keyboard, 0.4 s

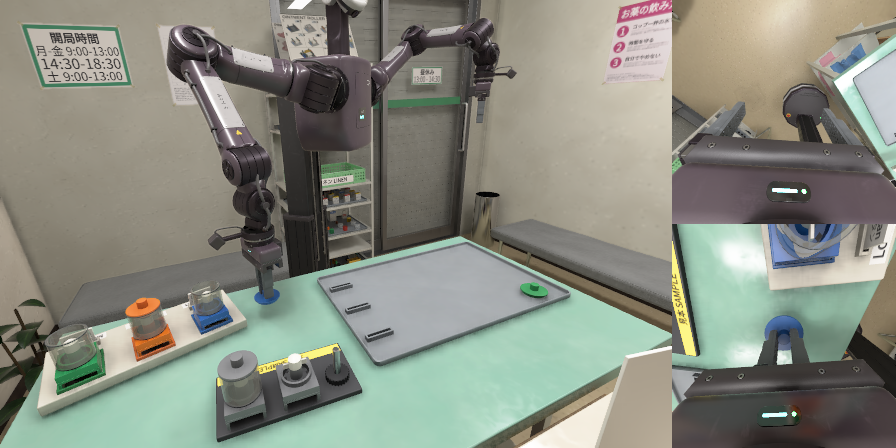R -177 388 632, 0 100 0, -60 0 80, 17. L 522 76 1239, 0 100 0, -38 0 -93, 110. Base. Camera 452, -2 35 94, 100 5 0

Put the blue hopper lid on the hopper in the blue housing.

R> a29 r85 s9 x7 L> w1
